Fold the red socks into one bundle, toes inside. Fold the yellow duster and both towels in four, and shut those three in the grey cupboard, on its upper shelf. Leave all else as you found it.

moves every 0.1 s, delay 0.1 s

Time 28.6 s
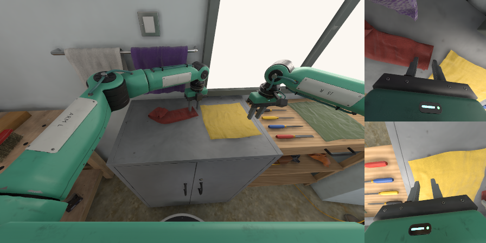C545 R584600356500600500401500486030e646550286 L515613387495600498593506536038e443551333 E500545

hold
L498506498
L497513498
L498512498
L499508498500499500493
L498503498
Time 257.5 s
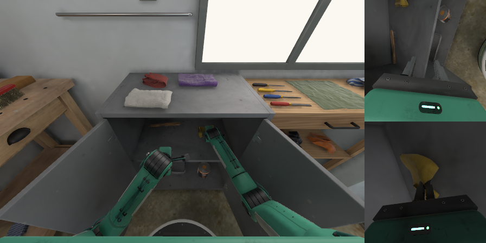C542 R546677412500571571500571429005e576645285 L484640333507582557500557418049e425656258 E500542

R500504495
R500502497
hold
hold
R500498501500500500515
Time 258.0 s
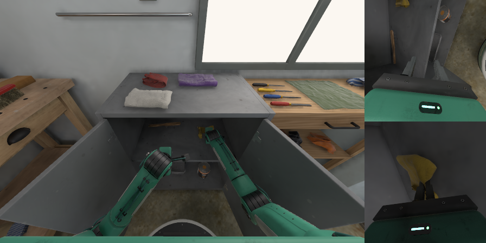C542 R546678410500571571500571429005e575646283 L484640333507582557500557418049e425656258 E500542

R500497503500500500527
R500496504
R500500500
R500499494
R500499484
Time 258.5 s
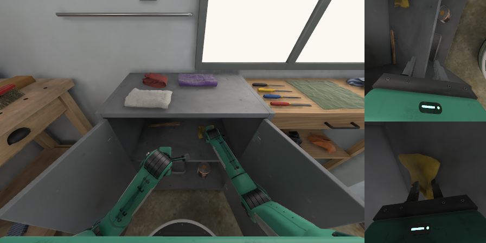C542 R546677412499571571500571429032e575645284 L484640333507582557500557418049e425656258 E500542

R500499474
R499498469500500500504
R499494470
R500490472500500500508
R499483474
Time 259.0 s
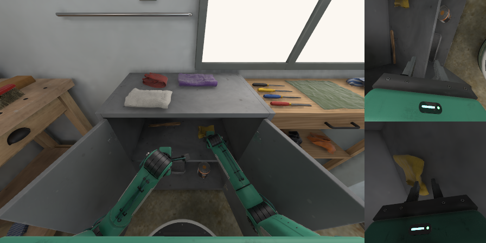C542 R546675398500571571500571429032e579650274 L484640333507582557500557418049e425656258 E500542

R499477476500500500511e503505485
R499474479
R499474482
R500477488
R500483492
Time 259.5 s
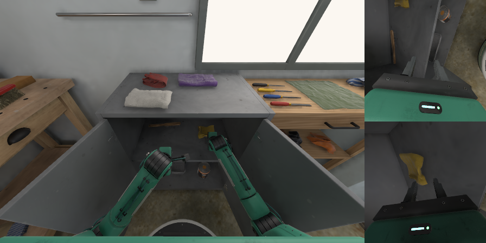C542 R546663386500571571500571429043e582653266 L484640333507582557500557418049e425656258 E500542

R499491496
hold
hold
hold
R502499510500501499500
R506499522500502498500
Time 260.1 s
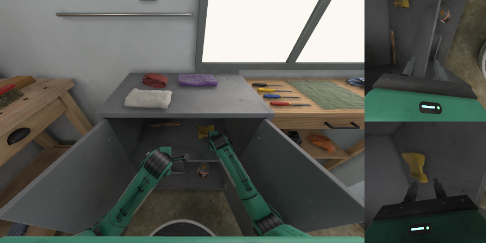C542 R546660385500571571500571429043e582652267 L484640333507582557500557418049e425656259 E500542

R509499534500503497500
R510499539500504496497
R511499540500504495500
R511499539501504495500
R510499536501505496500
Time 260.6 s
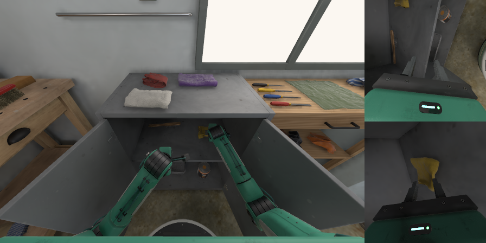C542 R550660403508571570500570429040e579647280 L484640333507582557500557418049e425656258 E500542

R510500534501505496496
R510500532500504495500
R510502530500504496500
R509510528
R508520526501501499500
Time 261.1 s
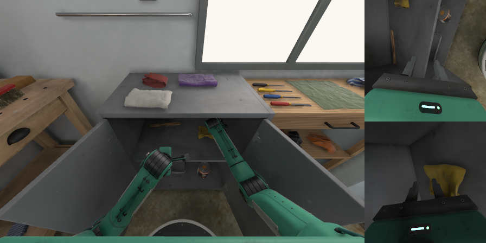C542 R556661421519570569500571429036e574638296 L484640333507582557500557418049e425656258 E500542

R505526517
R503527507
R501523501
R500517499
R500509499
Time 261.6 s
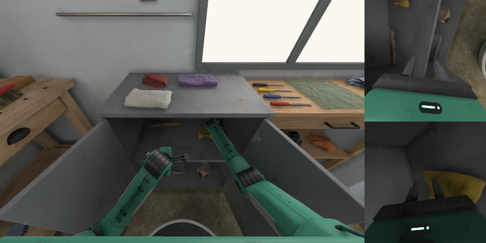C542 R558674430521569569500571430036e570633301 L484640333507582557500557418049e425656258 E500542

hold
hold
R498488496
R494475493499499500500e500504496
R487475488500497502500
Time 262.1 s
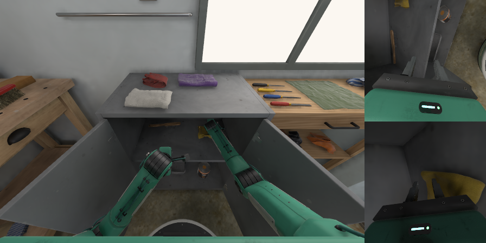C542 R558674429520569569500571430036e571634301 L484640333507582557500557418049e425656258 E500542

R480485482500495505500
R473493475500494507500
R469496472500494506500
R479498481500496504500
hold
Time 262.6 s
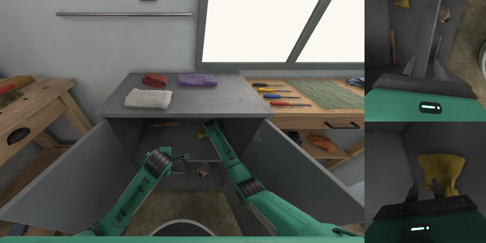C542 R546667419509570571500571429036e571641292 L484640333507582557500557418049e425656258 E500542

hold
hold
R500500494500499500500
R500503489500498501500
R501507487500498502500
